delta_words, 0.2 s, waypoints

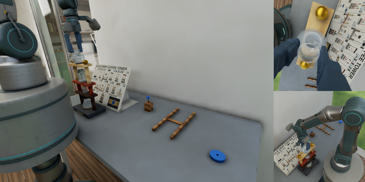R -343 28 857, 3 100 2, 65 -3 76, 41. Base. Camera 423, -3 34 94, 100 7 0

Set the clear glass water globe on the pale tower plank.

R down 4 tipaway 0 close 6 B500500500
